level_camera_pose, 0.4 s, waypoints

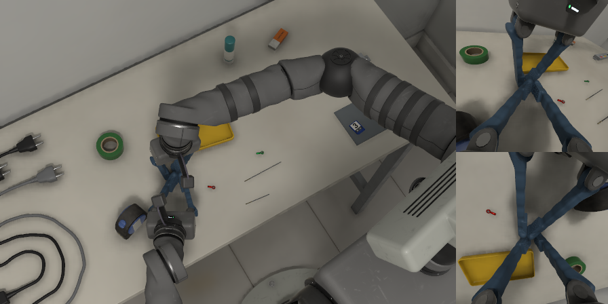R -75 1371 524, -10 99 -3, -89 -10 -44, 7. L -59 1367 501, 6 44 89, 100 -8 -3, 0. Camera 1388, 4 92 39, 100 -4 0
R481843381490599497411490456007 L485842375506544589600492497000

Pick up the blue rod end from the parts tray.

R481843381490599497411490456000 L485839373506544589600492497000
